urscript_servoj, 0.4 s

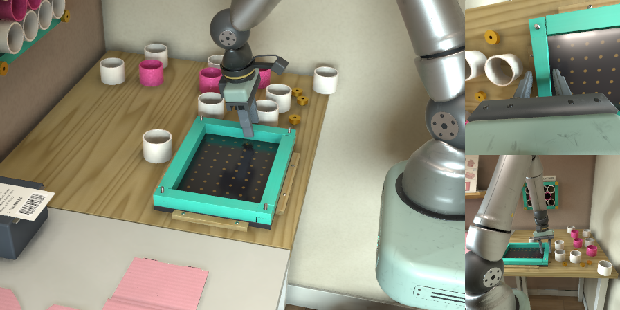R joints 32 28 20 118 -25 48 6, 424 -144 42, -19 -12 -97, 0 99 -12, 39. Torso joints 476. Camera 203 1015 747, 18 -81 -55, -97 -23 3
servoj([0.5648, 0.4844, 0.3535, 2.0611, -0.4408, 0.8392, 0.1109])
rq_move(165)
set_torso([0.476])

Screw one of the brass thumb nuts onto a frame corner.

servoj([0.6266, 0.3942, 0.3745, 2.0675, -0.3813, 0.8880, 0.0162])
